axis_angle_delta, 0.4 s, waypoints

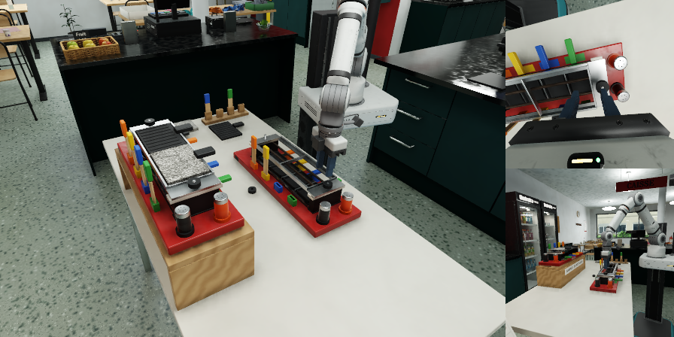R 484 -293 156, -1 0 -100, 99 13 -1, 40. Base. Camera 1233 -729 719, -80 22 -56, 27 96 0

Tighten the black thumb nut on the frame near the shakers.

position: 2.2 0.2 0.0; rotation: 0.05 -0.09 1.00 7.0
base: 0.0 0.0 0.0
